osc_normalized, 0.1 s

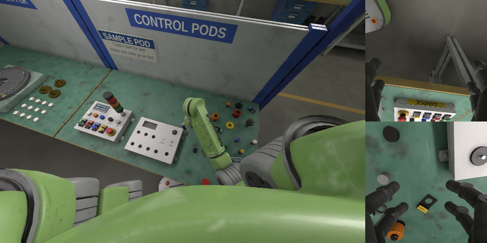R 384 -120 102, 8 -5 -100, 58 81 0, 67, tips 18 -46 147, 18 37 147, -18 37 147, -18 -37 147. L 150 576 124, 31 -9 -95, 28 96 0, 126, tips 18 74 147, 18 -74 147, -18 -74 147, -18 74 147. Base. Head -10 62. Camera 94 -10 764, 46 -8 -88, -18 -98 0

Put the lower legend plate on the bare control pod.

[0.047, -0.049, -0.021, -0.014, -0.012, -0.121, 0.20, 0.000, 0.020, 0.000, 0.000, 0.000, 0.000, 0.000, 0.000, 0.000, 0.000, 0.000, 0.000, 0.000, 0.000, 0.000, 0.000, 0.000, 0.000, -1.00, 0.000, 0.000, 0.000, 0.000, 0.000, 0.000, 0.000, 0.000, 0.000, 0.000, 0.000, 0.000, 0.000, 0.000, 0.000, 0.000, 0.000]
